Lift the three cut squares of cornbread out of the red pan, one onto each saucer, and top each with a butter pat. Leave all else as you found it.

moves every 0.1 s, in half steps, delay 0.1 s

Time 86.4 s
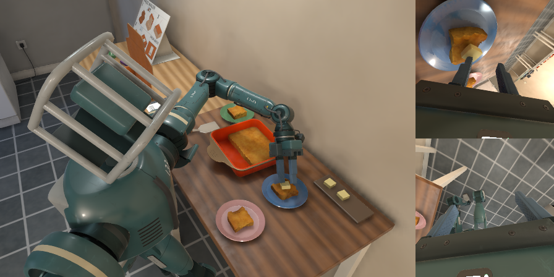C541 R514650278500600500467500406110e441597256 L560688413503572430542436436046e498646497

hold
hold
L502502496
L504504495
L504504495
L501502498
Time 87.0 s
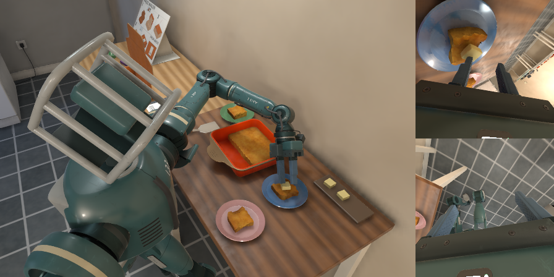C541 R514650278500600500467500406110e442597256 L560689413503572430542436436046e499646497

hold
hold
L496500498501514498500
L494500499502526496500
L494502499502532496500
L492502498502532496500
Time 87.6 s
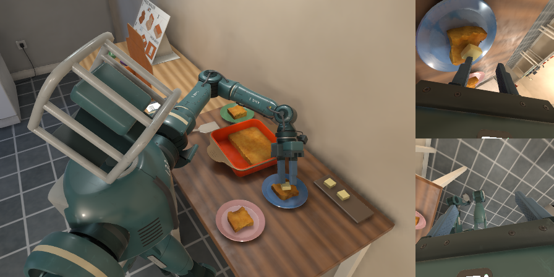C541 R514650278500600500467500406110e442597256 L559689413495572431533436431046e502645496

L492500498502532496500
L492500498502532496500
L494502499502532496500
L493502501502532496500
L493502501502532496500e525490483
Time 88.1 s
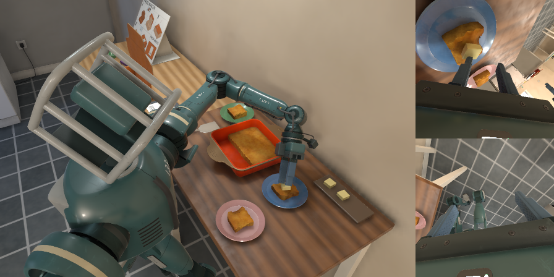C541 R514650278500600500467500406110e442597256 L557689413478574436509436423046e509644492

L493500501502528496500
L496500500501518498500
L497498501
L499480502
L500464500
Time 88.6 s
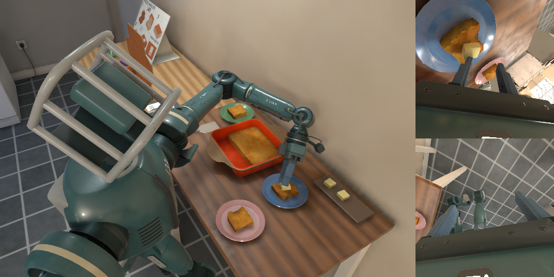C541 R514650278500600500467500406110e442597256 L556688413469575441495437423046e512643490

L500470500
L500488500
hold
hold
L501492498501498498500
